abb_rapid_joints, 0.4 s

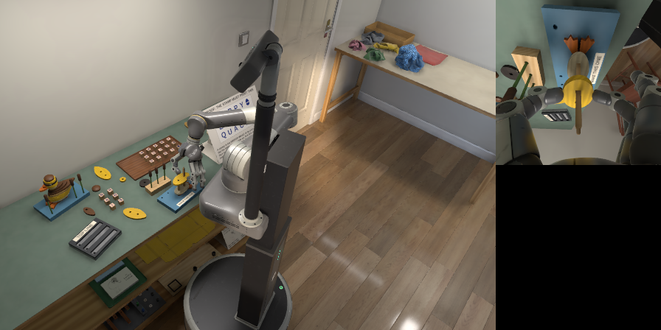R joints 101 90 80 135 -99 79 -164, 383 -82 933, 5 43 -90, -99 17 2, 44, tips 0 -35 158, 30 94 176, 0 32 160, -30 95 176. Torso joints 860. Base. Camera -350 1008 2202, 26 -70 -67, -90 -42 8
MoveAbsJ [101.1,90.2,79.5,134.7,-99.0,78.8,-163.8], vmax, fine, tool0;
g_MoveTo 43.8;
Set_thumb [0.0,-35.1,158.1];
Set_index [30.3,94.3,175.9];
Set_middle [0.0,31.9,160.2];
Set_ring [-30.3,94.8,176.0];
Set_torso [860.5];
Set_base [0.0,0.0,0.0];

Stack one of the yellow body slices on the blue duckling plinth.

MoveAbsJ [100.3,90.1,78.1,134.6,-100.4,78.0,-162.7], vmax, fine, tool0;
g_MoveTo 29.2;
Set_thumb [0.0,-22.6,152.5];
Set_index [30.3,94.4,175.8];
Set_middle [0.0,10.5,150.2];
Set_ring [-30.3,94.7,176.1];
Set_base [-0.1,0.0,0.0];
